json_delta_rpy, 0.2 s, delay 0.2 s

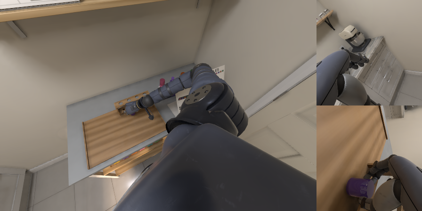R 493 -278 49, 51 -25 -82, 44 90 0, 31, tips 14 23 124, 24 70 125, 6 68 125, -9 40 59, -21 39 54. L 429 420 391, 32 11 -94, -88 -32 -34, 96, tips 15 12 123, 21 -106 124, 4 -106 125, -13 -107 122, -28 -104 102. Base. Head -54 55. Camera 92 -58 706, 34 -46 -82, -81 -59 0

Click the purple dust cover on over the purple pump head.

{"right": {"position": {"x": -6.8, "y": 15.9, "z": 25.6}, "grip": 0.17, "thumb": {"thumb_x": -0.3, "thumb_y": -3.1, "thumb_z": 1.0}, "index": {"index_x": -0.1, "index_y": 1.6, "index_z": 0.6}, "middle": {"middle_x": 0.3, "middle_y": 1.6, "middle_z": 0.6}, "little": {"little_x": -0.3, "little_y": 1.0, "little_z": -0.6}}}
